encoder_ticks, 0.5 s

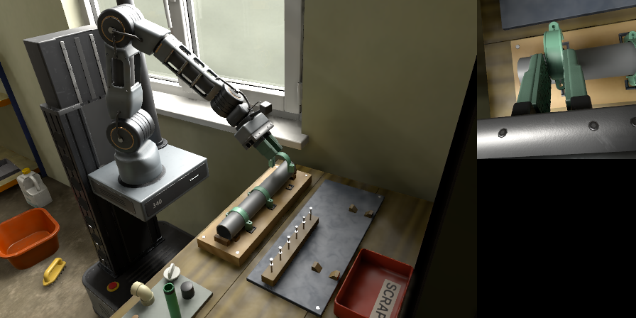R joints -24 3 131 -93 15 -73, 495 139 122, 76 5 -65, 6 -100 -1, 17. Torso joints 344. Base. Camera 961 -568 612, -55 66 -51, 79 61 -7
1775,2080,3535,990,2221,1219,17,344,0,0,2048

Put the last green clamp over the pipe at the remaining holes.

1774,2077,3555,947,2224,1274,11,344,0,0,2048
